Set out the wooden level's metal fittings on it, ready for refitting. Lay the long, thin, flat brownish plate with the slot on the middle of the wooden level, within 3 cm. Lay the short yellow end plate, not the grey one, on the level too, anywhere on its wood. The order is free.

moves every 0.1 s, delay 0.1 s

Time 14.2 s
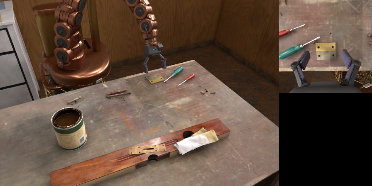C539 R526662495518590461409500458091e479568548

R504520491
R503516493
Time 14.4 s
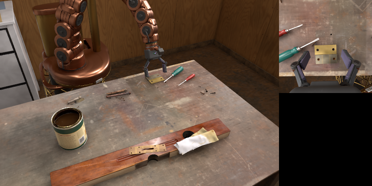C539 R527667493518590461409499458091e482570545

R501509496
hold
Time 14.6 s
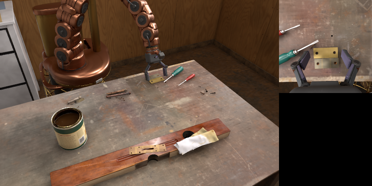C539 R527670492518590461409499458091e483572544

R500500500
hold
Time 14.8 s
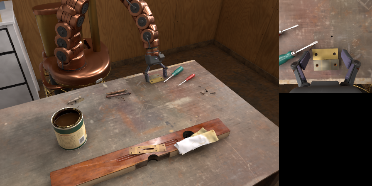C539 R527671492518590461410500457091e483572544

hold
R500500500500500500460
R500500500500500500460
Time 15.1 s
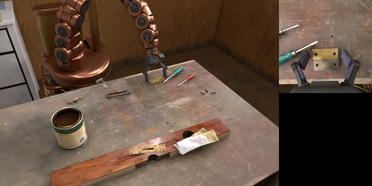C539 R527671492518590461410500457091e483572544

R500500500500500500460
R500500500500500500460
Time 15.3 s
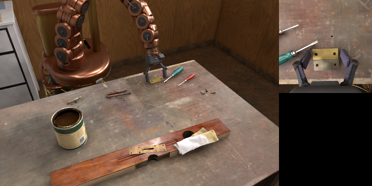C539 R527671492518590461410500457079e483572544

R500500500500500500460
R500500500500500500490
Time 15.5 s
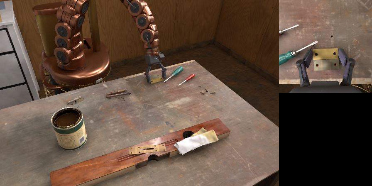C539 R527671492518590461410500457077e483572544

R500500500500500500490
R500500500500500500490
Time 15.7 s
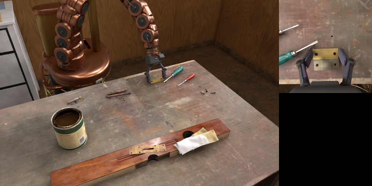C539 R527671492518590461410500457077e483572544

hold
hold
R500489499
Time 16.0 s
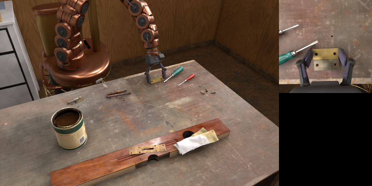C539 R527671492518590461410500457077e483572544

R499478498
R496468491
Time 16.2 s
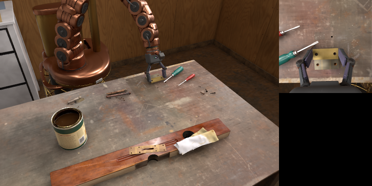C539 R527666492518590461410500457077e481569544

R493466481
R488472466500501500500
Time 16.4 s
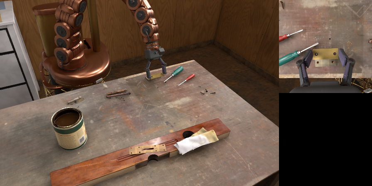C539 R526659488519590461410500457077e477564542

R484482455
R482491449
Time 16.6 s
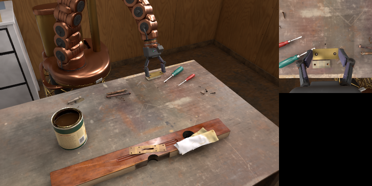C539 R523655479518591462409500458077e475561534

R481495448499501500500
R481498448
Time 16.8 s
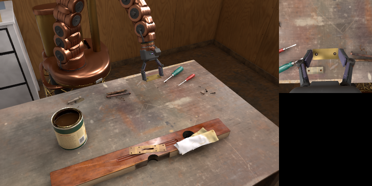C539 R519654468518591462409500458077e473560525

R481498449499501500500
R481498448
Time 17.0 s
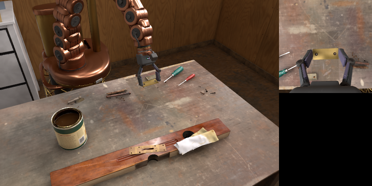C539 R514653457517591462409500459077e471559516

R482498448499501500500
R482499448
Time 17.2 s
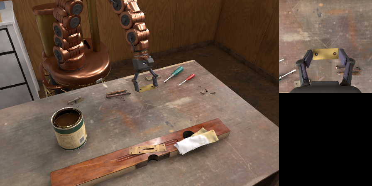C539 R510652446517591462409500459077e468559507

R481499448499501500500
R481498448
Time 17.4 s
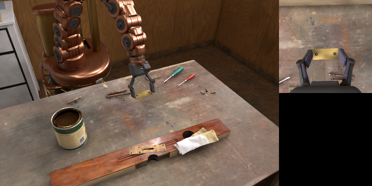C539 R506652435517591462408500460077e466559497

R482498448499501500500
R481499448
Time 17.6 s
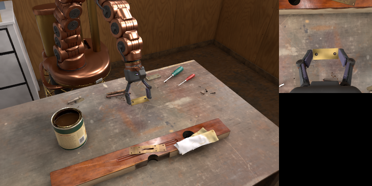C539 R502652425517591462408500460077e463560489

R481500448499501500500
R482497447498501499500
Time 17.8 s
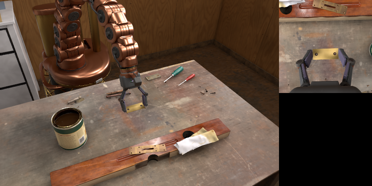C539 R498651414516591462408500461077e459562480

R482499448
R482499448499501500500
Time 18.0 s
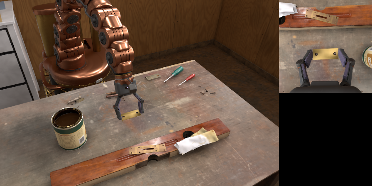C539 R494651402516591461408500461077e456564471

R482499449499501500500
R483499447
